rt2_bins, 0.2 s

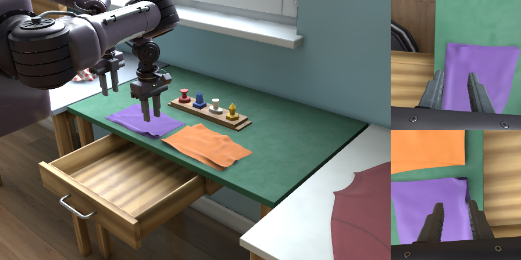R 530 41 811, 0 0 -100, -100 0 0, 32. L 526 235 846, 0 0 -100, 100 0 0, 32. Base. Camera -292 -917 1430, 64 60 -47, 67 -74 -4

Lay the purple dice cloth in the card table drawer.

0 125 128 118 128 126 129 181 126 128 113 128 126 128 182 128 128 128
